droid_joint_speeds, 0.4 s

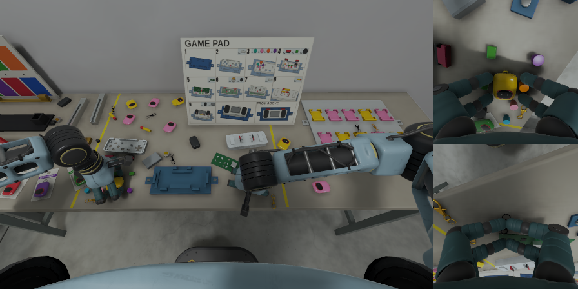R joints 71 37 -102 131 48 -90 24, 342 -99 778, 28 -8 -96, 28 96 0, 0, tips 18 -6 108, 19 7 108, -19 6 109, -19 -6 109. L joints 79 84 -104 129 72 -71 65, 338 309 776, 1 0 -100, -96 -29 -1, 37, tips 19 28 112, 19 -25 111, -19 -27 111, -19 27 112. Torso joints 633. Base. Head 0 56. Camera 122 -3 1321, 56 0 -83, 0 -100 0

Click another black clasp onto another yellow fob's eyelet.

[0.00, -0.01, 0.00, 0.00, 0.00, 0.00, 0.00, 1.00, 0.000, 0.000, 0.000, 0.000, 0.000, 0.000, 0.000, 0.000, 0.000, 0.000, 0.000, 0.000, -0.02, -0.02, -0.01, -0.03, -0.02, 0.03, 0.00, 0.70, 0.000, -0.008, -0.006, 0.000, 0.030, -0.013, 0.000, 0.007, -0.004, 0.000, -0.008, -0.005, 0.000, 0.000, 0.000, 0.000, 0.00, 0.00]
